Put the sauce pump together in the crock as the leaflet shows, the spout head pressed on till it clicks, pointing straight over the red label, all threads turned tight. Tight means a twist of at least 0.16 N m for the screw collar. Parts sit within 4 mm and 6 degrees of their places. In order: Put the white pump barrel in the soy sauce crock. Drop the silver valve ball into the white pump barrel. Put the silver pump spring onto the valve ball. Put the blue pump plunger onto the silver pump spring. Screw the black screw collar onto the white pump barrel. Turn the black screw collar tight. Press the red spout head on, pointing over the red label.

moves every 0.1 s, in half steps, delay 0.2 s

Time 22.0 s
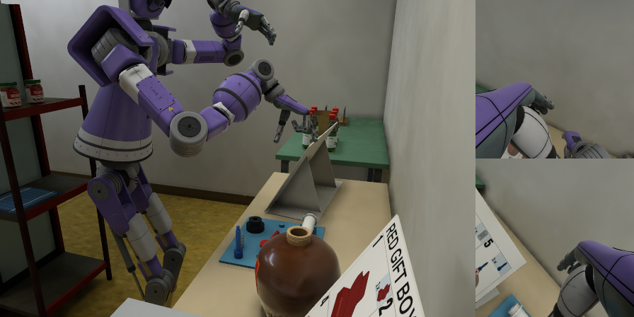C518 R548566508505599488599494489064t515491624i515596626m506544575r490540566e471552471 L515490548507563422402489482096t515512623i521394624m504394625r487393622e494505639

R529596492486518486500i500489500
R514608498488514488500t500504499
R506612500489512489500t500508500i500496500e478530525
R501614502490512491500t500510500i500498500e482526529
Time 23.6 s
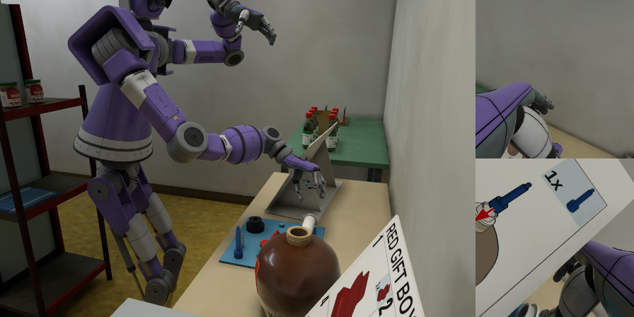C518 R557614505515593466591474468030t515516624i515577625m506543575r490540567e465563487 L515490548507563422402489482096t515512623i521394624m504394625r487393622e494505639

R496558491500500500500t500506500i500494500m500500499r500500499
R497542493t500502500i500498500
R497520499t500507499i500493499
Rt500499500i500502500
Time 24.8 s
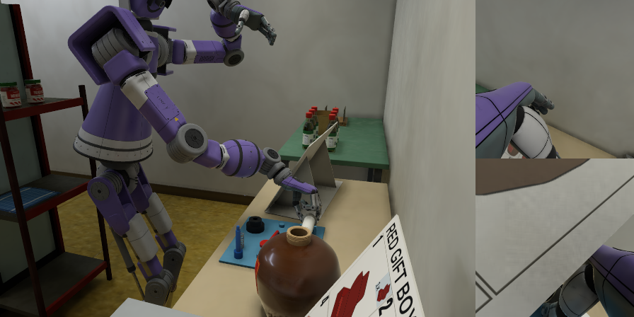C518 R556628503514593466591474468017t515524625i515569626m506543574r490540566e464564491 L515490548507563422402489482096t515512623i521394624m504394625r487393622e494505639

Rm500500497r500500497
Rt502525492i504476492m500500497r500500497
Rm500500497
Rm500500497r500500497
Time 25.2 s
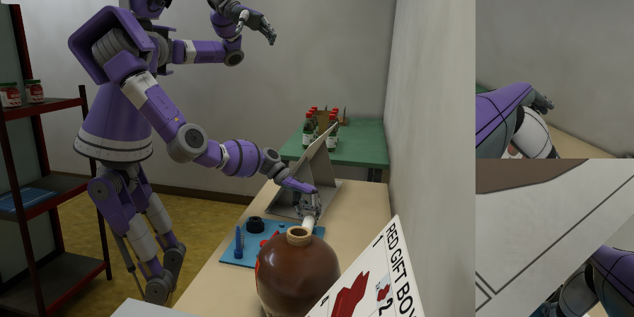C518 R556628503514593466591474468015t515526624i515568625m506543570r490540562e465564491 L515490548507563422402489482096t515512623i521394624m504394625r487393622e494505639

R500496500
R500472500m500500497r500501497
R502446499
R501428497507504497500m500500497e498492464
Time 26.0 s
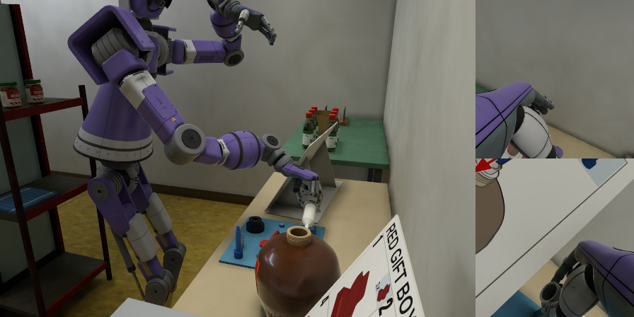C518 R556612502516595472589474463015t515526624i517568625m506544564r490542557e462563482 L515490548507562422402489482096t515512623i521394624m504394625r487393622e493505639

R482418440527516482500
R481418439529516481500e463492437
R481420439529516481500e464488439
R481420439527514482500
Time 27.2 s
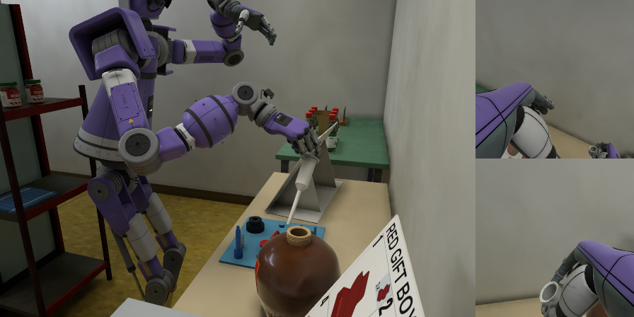C518 R546562467552584518560479423015t516526624i517568625m506545562r490543556e441557450 L515490548507562422402489482096t515512623i521394624m504394625r487393622e494505639

R478424427527516482500
R479438429527514482500
R477448429526516480500
R477460429524516475500
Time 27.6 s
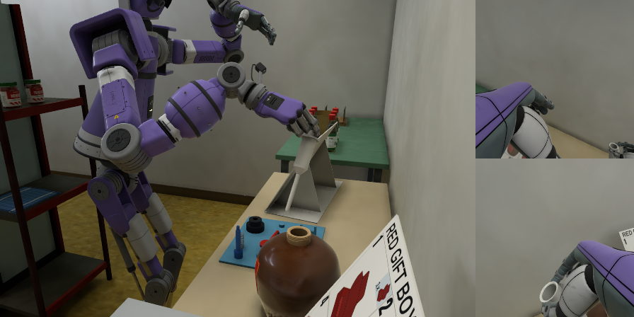C518 R542546453564572527550488414015t516526624i517568625m506545562r490543556e435554445 L515490548507562422402489482096t515512623i521394624m504394625r487393622e493505639

R478474431519516473500
R475488426516516472500
R474494418516518472500t504525492e456524519
R471502410516518472500
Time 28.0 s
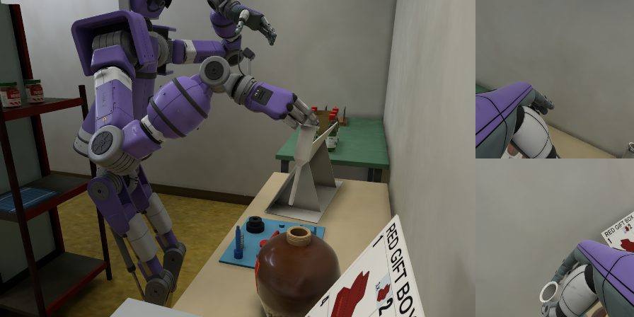C518 R538537439578554530539495408015t516526624i517568625m506545562r490543556e427558447 L515490548507562422402489482096t515512623i521394624m504394625r487393622e493505639

R472508412516518472500
R475514426513516473500
R481512445509512479500
R490506472504508488500
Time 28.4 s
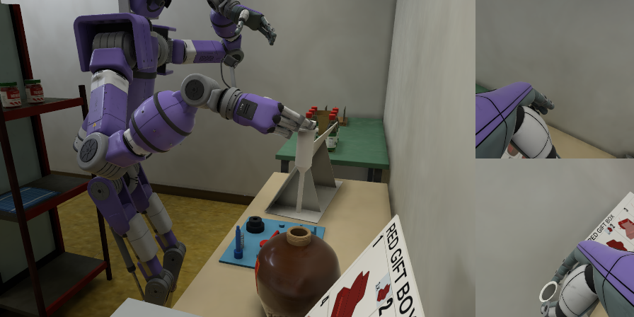C518 R533537421591534525527500404015t517526624i517568625m506545562r490543556e420562452 L515490548507563422402489482096t515512623i521394624m504394625r487393622e493505639

hold
hold
R500500500
R500504500
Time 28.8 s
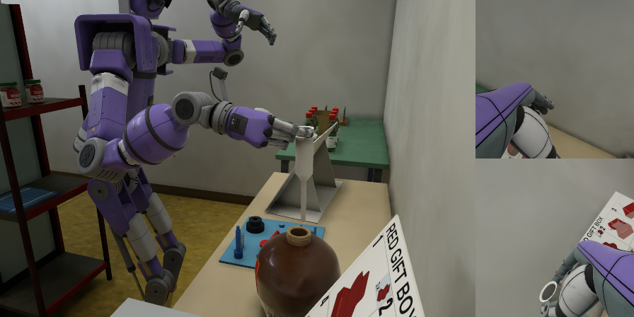C518 R531538415594526522522500403015t517526624i517568625m506545562r490543556e420564454 L515490548507563422402489482096t515512623i521394624m504394625r487393622e493505639

R498522501499500503500
R496544502498500505500
R496574502500500504500
R497592499
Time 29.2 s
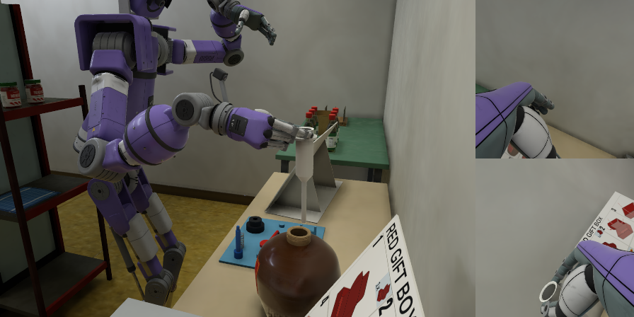C518 R531541415594527522522500403015t517526624i517568625m506545562r490543556e418565455 L515490548507563422402489482096t515512623i521394624m504394625r487393622e493505639

R499602498
R500594500e482512518
R501584502e486508512
R498570501e492506512
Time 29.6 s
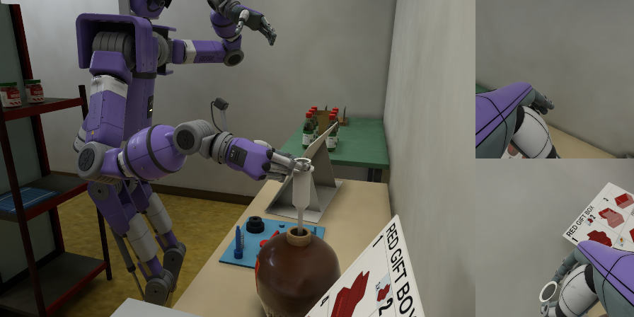C518 R530560415593528522523500403015t517526624i517568625m506545562r490543556e415568460 L515490548507563422402489482096t515512623i521394624m504394625r487393622e493505639

R500574500e497508514
R500582500e500506511
R499580498e501506508
R499562498
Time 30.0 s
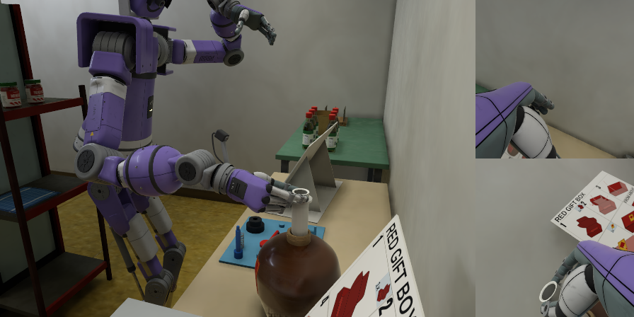C518 R531576415593528522523500403015t517526624i517568625m506545562r490543556e414570463 L515490548507563422402489482096t515512623i521394624m504394625r487393622e494505639

R498548501
R500534500
R500518500
hold
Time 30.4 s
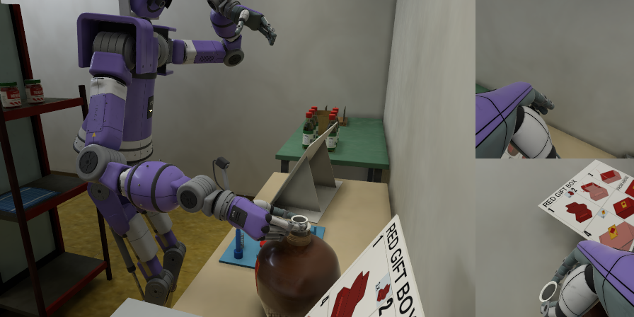C518 R530588415593528522523500403015t517526624i517568625m506545562r490543556e414570463 L515490548507563422402489482096t515512623i521394624m504394625r487393622e494505639

hold
R500500500t501513497i501487497
R500498500t499500500i500499500
Rt500499500i500501500
R500498500t500498500i500501500
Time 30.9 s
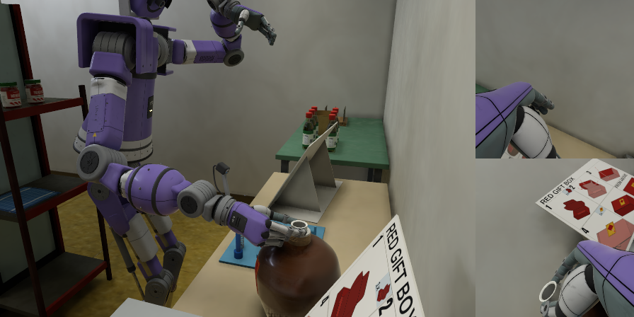C518 R530589415593528522522500403016t517526624i517568625m506545562r490543556e414570463 L515490548507563422402489482096t515512623i521394624m504394625r487393622e494505639

Rt500498500i500502500
Rt500498500i500502500
Rt500494500i500506500m500499504r500499504
Rt499495500i499504500m500498507r500498506
Rm500499508r500497507e506506510
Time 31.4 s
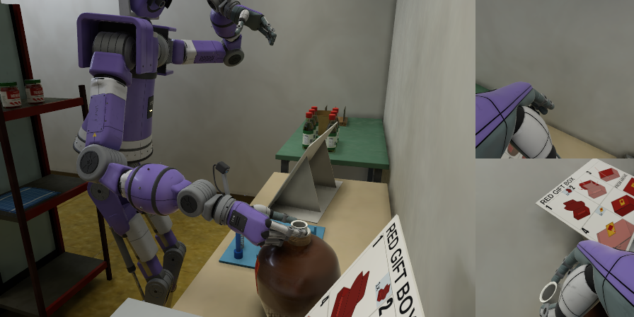C518 R530589415593528522522500403022t517522624i517573626m506545563r490543556e414570463 L515490548507563422402489482096t515512623i521394624m504394625r487393622e494505639

Rt499499500i499500500m500499507r500499506e510510520
Rt499500500i499500500m500500505r500500504e512512523
Rr500500503e513512521
hold
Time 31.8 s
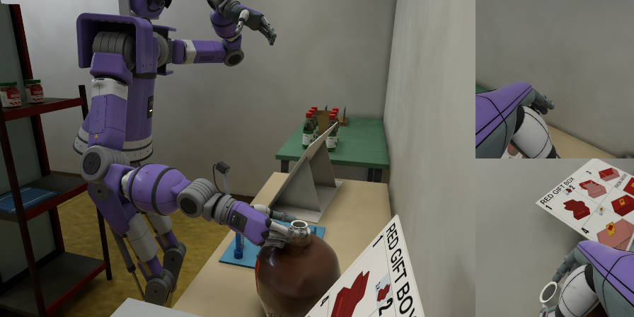C518 R530589415593528522522500403026t516518624i516575626m506543572r490540564e416572466 L515490548507563422402489482096t515512623i521394624m504394625r487393622e494505639

Rm500500501
hold
hold
R500474500499498503500t500504500i500496500
R500450500498494505500i500496499
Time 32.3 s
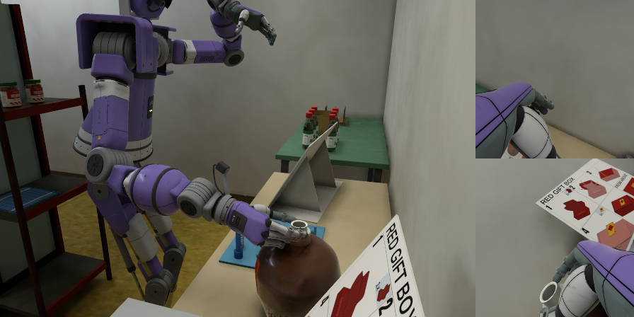C518 R530589415593528522522500403026t515518624i515575626m506543574r490540566e417573468 L515490548507563422402489482096t515512623i521394624m504394625r487393622e494505639

R503450501496484510500t500512498i501488498m500500498r500501498
R502468504494474516500t499500500i500499500m500501500r500501500e478460431
R501476513491468519500t500508498i501491498m500500499r500500499e476448421
R501478523489468520500t500497501i499503501m500500501r500499501e476446428
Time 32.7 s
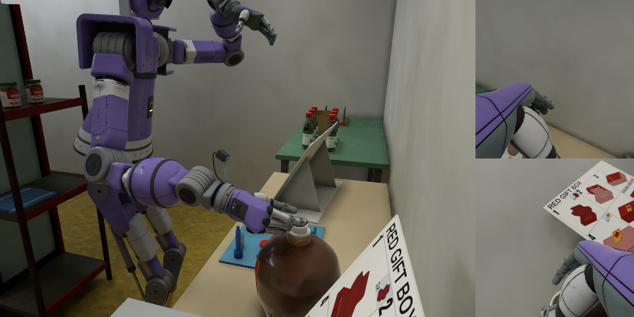C518 R531581416590534528530499404015t515526624i516568624m506543573r490541565e415569461 L515490548507562422402489482096t515512623i521394624m504394625r487393622e494505639

R501474534487468521500m500500501
R500474541487468521500r500500501
R502476536487466521500
R502486525487466521500
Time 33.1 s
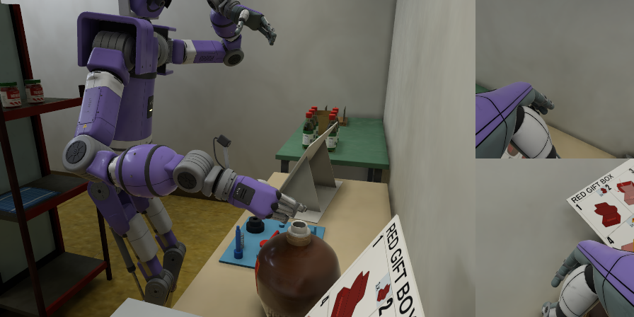C518 R530577421576549543550498413017t515524624i515569625m506543574r490540566e411559448 L515490548507563422402489482096t515512623i521394624m504394625r487393622e493505639

R502494516487468521500
R503496518486468519500
R502500521484468513500
R501504523480468508500
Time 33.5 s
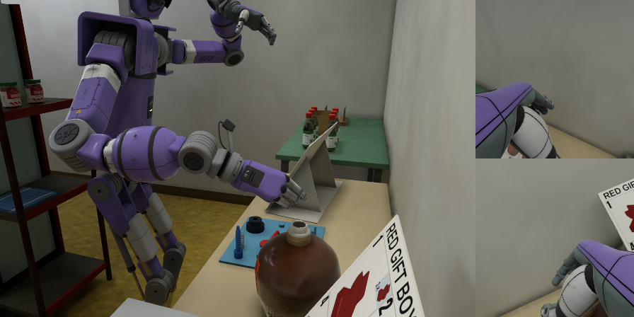C518 R530575427557563553569499427018t515524625i515570625m506544574r490540566e413547438 L515490548507563422402489482096t515512623i521394624m504394625r487393622e493505639

R502510525476470506500
R502514525475470502500
R500518526474470500500
R501520528474470500500
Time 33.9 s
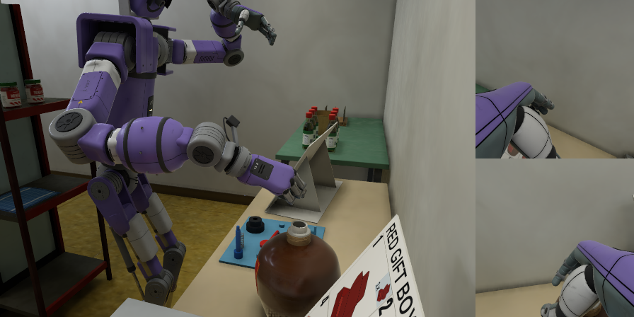C518 R530577432541574553583493445018t515524625i515570625m506544574r490540566e416544435 L515490548507563422402489482096t515512623i521394624m504394625r487393622e493505639

R502524530475470502500
R502528530475470502500
R500532530475470502500
R500536530474470500500
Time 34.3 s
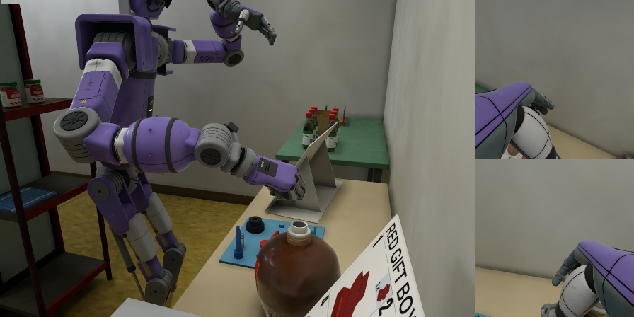C518 R529582438530583546593486466018t515524625i515570625m506544574r490540566e419544435 L515490548507563422402489482096t515512623i521394624m504394625r487393622e493505639

R500540530474470500500
R501544532474470500500
R499548533475470502500
R499550535475470502500
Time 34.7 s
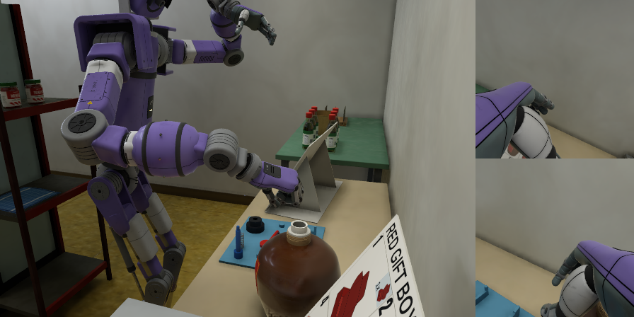C518 R529590444521591535598482490018t515524625i515570625m506544574r490540566e422546437 L515490548507563422402489482096t515512623i521394624m504394625r487393622e493505639

R499550533475472502500
R500548530474472500500
R499544529474470500500
R500542526475470502500
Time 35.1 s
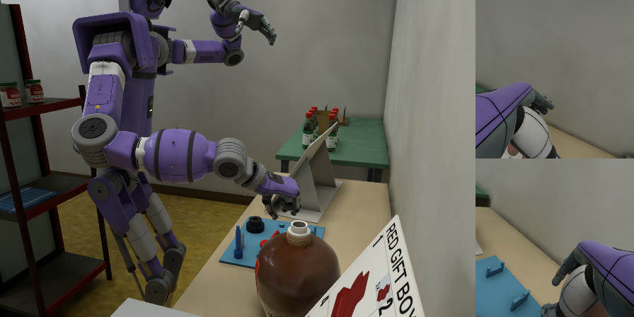C518 R528600450514597522598483514018t515524625i515570625m506544574r490540566e426549439 L515490548507563422402489482096t515512623i521394624m504394625r487393622e494505639

R500542526475470502500
R499540522475470502500
R498534520474470500500
R499532518474470500500
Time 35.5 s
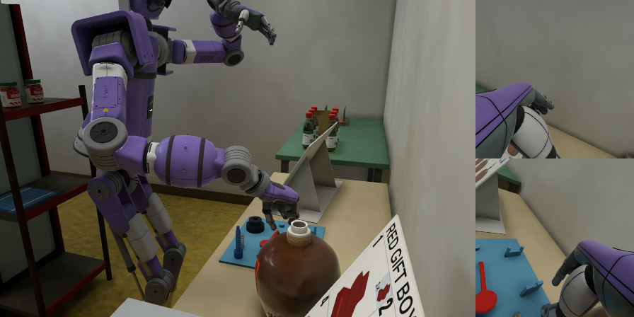C518 R528609455510599506592488537018t515524625i515570625m506544574r490540566e430551441 L515490548507563422402489482096t515512623i521394624m504394625r487393622e494505639

R500530515474470500500
R499530513476470499500
R498526512478470494500
R497524508480470489500
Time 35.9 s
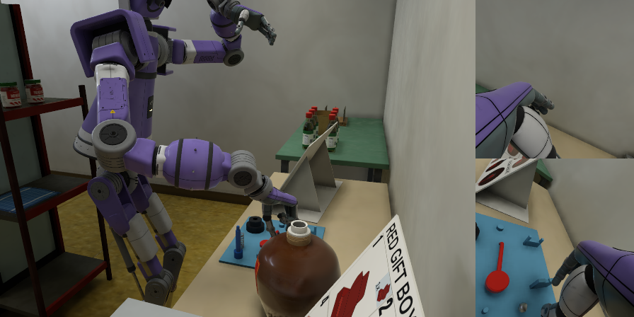C518 R528616458511599490582497557018t515524625i515570625m506544574r490540566e433552443 L515490548507563422402489482096t515512623i521394624m504394625r487393622e493505639

R495518504486472486500
R496516502489478489500
hold
hold
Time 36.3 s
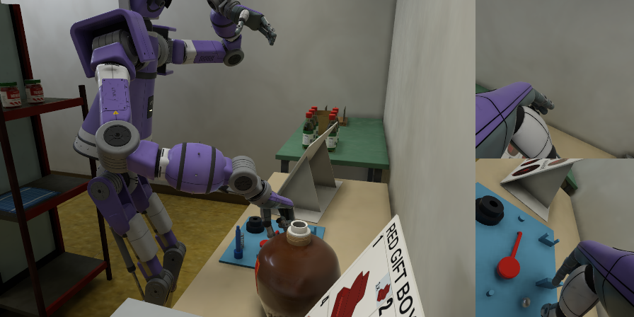C518 R528620459521596481568499573018t515524625i515570625m506544574r490540566e432553444 L515490548507563422402489482096t515512623i521394624m504394625r487393622e493505639

R500500500500500500500
hold
R500504500
R497520499
R497542499
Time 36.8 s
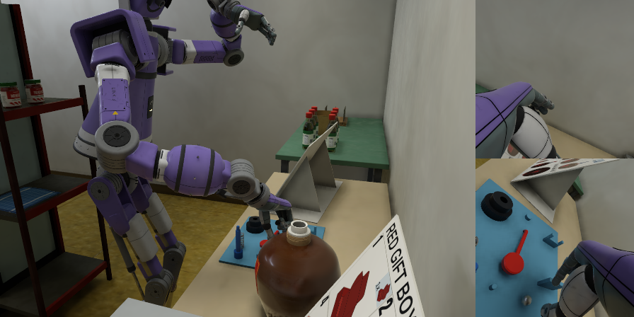C518 R528621459523595480566500575018t515524625i515570625m506544574r490540566e432553444 L515490548507563422402489482096t515512623i521394624m504394625r487393622e493505639

R497556499
R498558501t500503500i500497500
R498548501t500506499i500496499
R498538501t500502500i500498500
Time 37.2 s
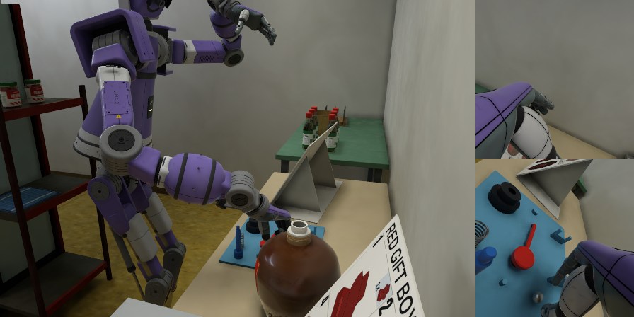C518 R527631459523595480566500575018t515524625i515570625m506544574r490540566e434557448 L515490548507563422402489482096t515512623i521394624m504394625r487393622e493505639

R500520500i500499500
hold
hold
Rt500503500i500497500
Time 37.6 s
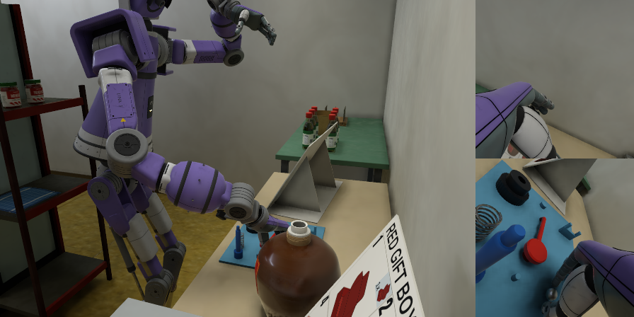C518 R527636459523595480566500575014t515526624i515567625m506544574r490540566e435559450 L515490548507563422402489482096t515512623i521394624m504394625r487393622e493505639

Rt500505500i500495500
Rt500505500
Rt500505500i500495500
Rt500505500i501495500
Rt500505500i501495500
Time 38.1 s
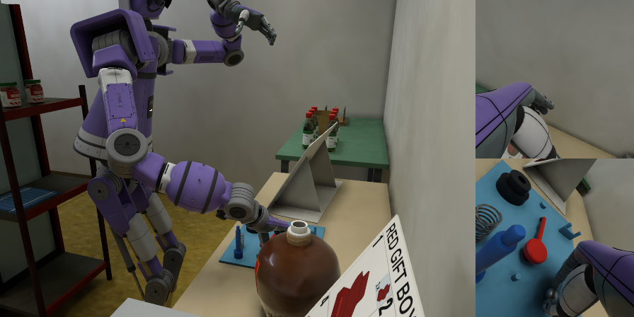C518 R527636459523595480566500575007t515531625i515563626m506544574r490540566e435559450 L515490548507563422402489482096t515512623i521394624m504394625r487393622e493505639

Rt500503499i500496499
Rt501507497i501492497m500500498r500500498
Rt501511496i501488496m500500497r500500497
Ri502490496
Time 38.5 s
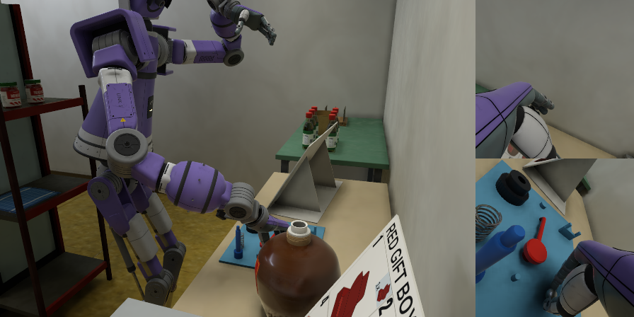C518 R527636459523595480566500575005t515532625i515561626m506544574r490540566e435559450 L515490548507563422402489482096t515512623i521394624m504394625r487393622e493505639

Rt501513497i502489497m500500497r500500497
Rm500500497r500500497
Rm500500497
Rt501512496m500500497r500500497
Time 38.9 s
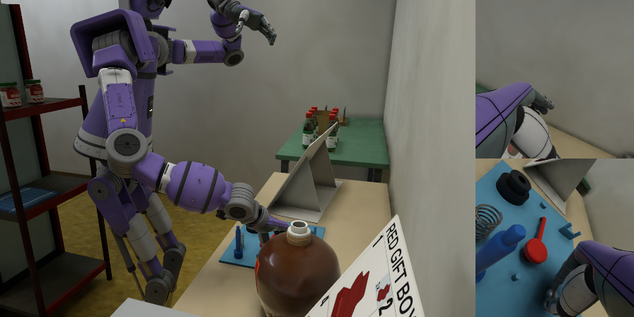C518 R527636459523595480566500575004t515533624i516561626m506544570r490540562e435559450 L515490548507563422402489482096t515512623i521394624m504394625r487393622e493505639

Re496512512
Ri501488496m500500497r500501497e494524526
R501500502e491532536
Rt502511497m500500497r500501498e494530537
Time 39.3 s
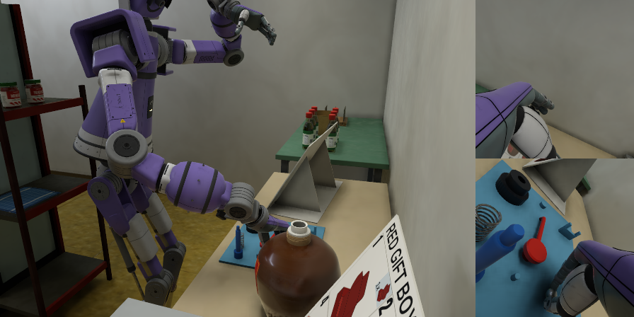C518 R527636459523595480566500575004t515533624i516561626m507544567r490541559e435561453 L515490548507563422402489482096t515512623i521394624m504394625r487393622e493505639

Re497530540
R500500500m500501498r500501499e498528542
Re499522535
hold
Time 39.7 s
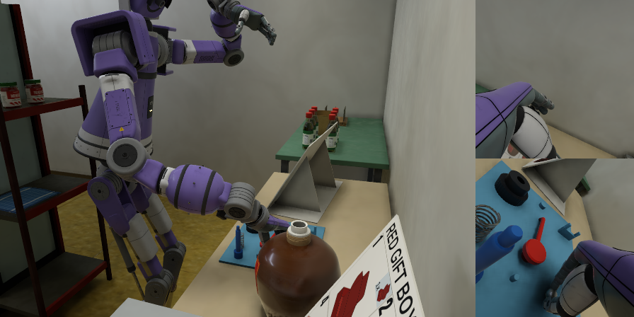C518 R527636459523595480566500575005t516533624i515561626m507544564r490542557e434567461 L515490548507563422402489482096t515512623i521394624m504394625r487393622e494505639

hold
hold
R500474500
R501444497500502500500
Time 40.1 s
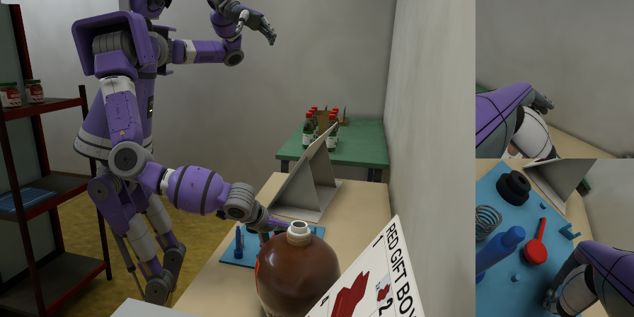C518 R527636459523595480566500575005t516533624i515561626m507545564r490542556e434568463 L515490548507563422402489482096t515512623i521394624m504394625r487393622e494505639

R502416490500506500500
R503400481500510500500
R504396468500512500500
R504400453500510500500
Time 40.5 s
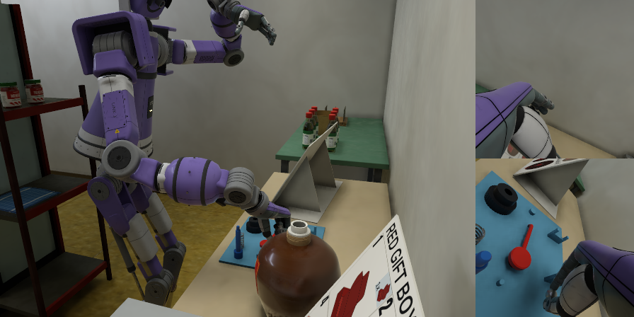C518 R528620457523595478569500572005t516533624i515561626m507545564r490542556e430566458 L515490548507563422402489482096t515512623i521394624m504394625r487393622e494505639

R505404446502510499500
R507404443503510501500e510470468
R507406443501510502500
R506404441500510500500
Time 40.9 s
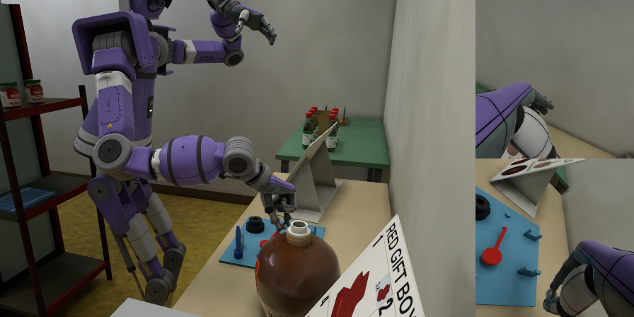C518 R528601447521595477574500567005t516533624i515561626m507545564r490542556e430560450 L515490547507563422402489482096t515512623i521394624m504394625r487393622e494505639

R505410439500510500500
R506414432500510500500
R508436421500514500500
R509462412500514500500
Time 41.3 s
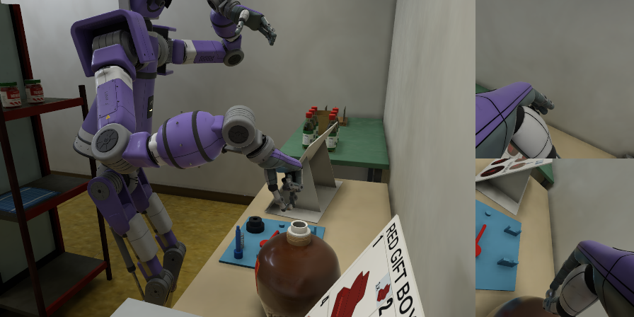C518 R530581434519595476579500561005t516533624i515561626m507545564r490542556e434552443 L515490548507563422402489482096t515512623i521394624m504394625r487393622e493505639

R507488419500512500500
R505502435500508500500
R502506464
hold
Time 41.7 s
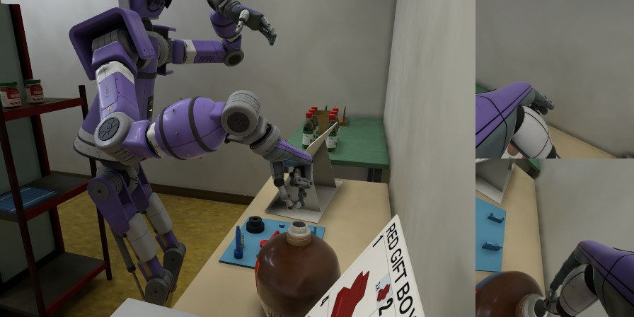C518 R531577418517595475584500555005t516533624i515561626m507545564r490542556e438547440 L515490548507563422402489482096t515512623i521394624m504394625r487393622e493505639

hold
hold
R504514500
R507528501
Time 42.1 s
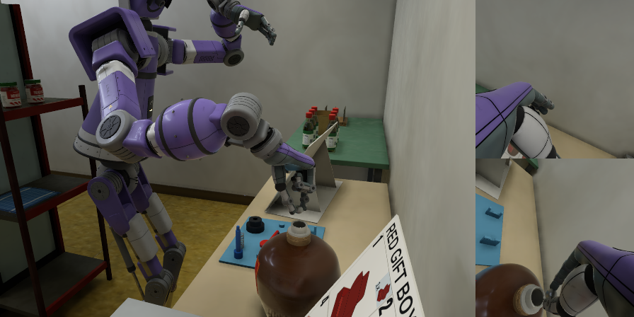C518 R531577416517595475584500555005t516533624i515561626m507545564r490542556e438546440 L515490548507563422402489482096t515512623i521394624m504394625r487393622e493505639

R505534502
R503526501
R500516500
hold
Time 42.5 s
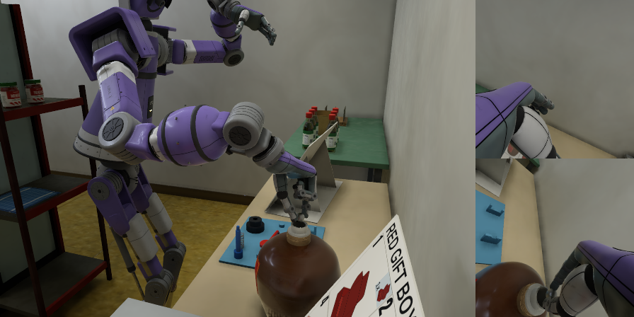C518 R532583416517595475584500554005t516533624i515561626m507545564r490542556e439548441 L515490548507563422402489482096t515512623i521394624m504394625r487393622e493505639

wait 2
Rt500506498i501494498
Rt500501500i500499500
Rt500499500i500501500
Rt500498500i500502500
Rt500498500i500502500
Rt500497500i499503500
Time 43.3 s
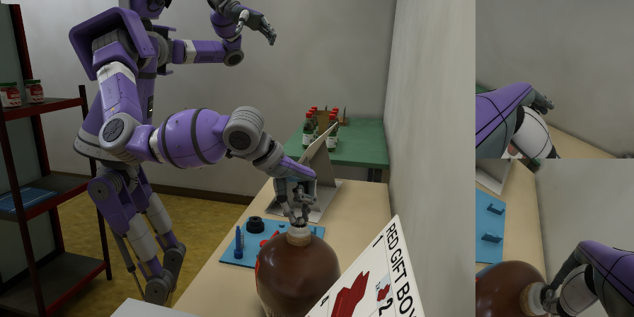C518 R532584416517595475584500554007t515531625i515562626m507545564r490542556e439548441 L515490548507563422402489482096t515512623i521394624m504394625r487393622e493505639

Rt500497500i499504500m500500502r500499503
Rm500499506r500499505
Rm500499504r500499505
Rm500497505r500499506
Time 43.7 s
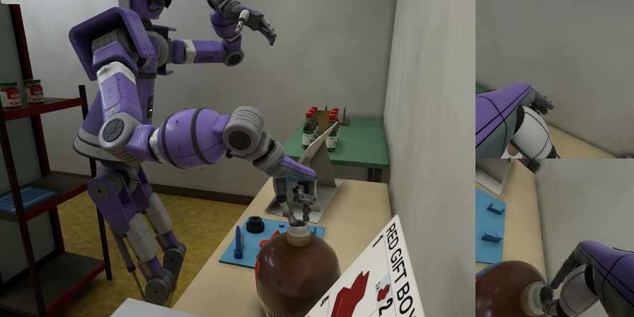C518 R532584416517595475584500554012t515528625i515566626m507545564r490542558e439548441 L515490548507563422402489482096t515512623i521394624m504394625r487393622e493505639

Rm500499504r500499505
R500498500m500499504
hold
Rm499500502
